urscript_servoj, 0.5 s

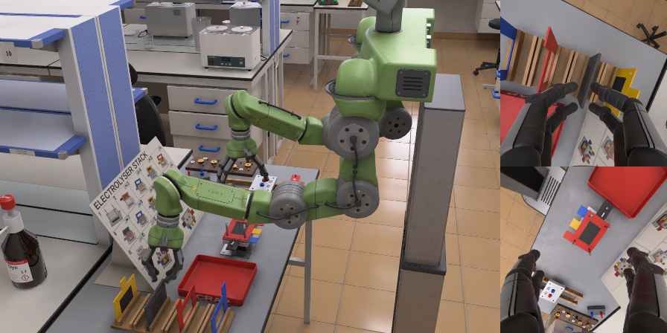R joints -19 -28 94 49 66 -155 50, 444 -74 235, 1 0 -100, 82 57 0, 126, tips 18 -74 147, 18 74 147, -18 74 147, -18 -74 146. L joints 7 -7 68 42 25 -116 -132, 557 316 141, 11 25 -96, 94 30 18, 18, tips 19 17 147, 18 -17 146, -18 -17 146, -18 17 147. Torso joints 833. Base. Camera -21 1324 1076, 26 -84 -48, -96 -28 -4
servoj([-0.3293, -0.4835, 1.6463, 0.8593, 1.1507, -2.7061, 0.8736]) # right
rq_move(0) # right
set_thumb([0.018, -0.074, 0.147]) # right
set_index([0.018, 0.074, 0.147]) # right
set_middle([-0.018, 0.074, 0.147]) # right
set_ring([-0.018, -0.074, 0.146]) # right
servoj([0.1240, -0.1149, 1.1800, 0.7283, 0.4360, -2.0169, -2.3052]) # left
rq_move(220) # left
set_thumb([0.019, 0.017, 0.147]) # left
set_index([0.018, -0.017, 0.146]) # left
set_middle([-0.018, -0.017, 0.146]) # left
set_ring([-0.018, 0.017, 0.147]) # left
set_torso([0.833])
set_base([0.000, 0.000, 0.0000])

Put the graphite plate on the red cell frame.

servoj([-0.3291, -0.4881, 1.6503, 0.8601, 1.1521, -2.7076, 0.8749]) # right
servoj([0.2860, 0.1954, 1.0159, 0.4934, 0.7210, -2.0973, -2.6911]) # left
rq_move(219) # left
set_ring([-0.018, 0.016, 0.147]) # left
set_base([0.000, 0.000, 0.0001])
